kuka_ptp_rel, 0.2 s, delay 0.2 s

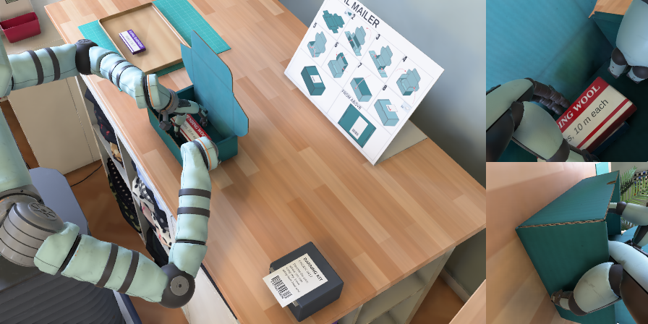R joints 50 44 -30 109 84 -80 -22, 544 -110 20, 53 -4 -84, 4 100 -2, 5, tips 11 31 104, 18 47 104, 4 48 105. L joints 78 29 -56 101 80 -121 118, 531 3 38, 0 0 -100, -100 -4 0, 67, tips 13 1 105, 17 -79 105, 3 -79 105. Torso joints 220. Base. Camera 143 -912 1108, 33 54 -78, 86 -52 0

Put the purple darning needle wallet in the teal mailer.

R: PTP_REL {A1 -0.05, A2 -0.03, A3 -0.02, A4 -0.02, A5 -0.05, A6 0.03, A7 -0.03}
R: GRIP(0.0)
L: PTP_REL {A1 3.03, A2 1.19, A3 2.56, A4 0.48, A5 5.97, A6 -4.10, A7 1.34}
L: GRIP(67.7)
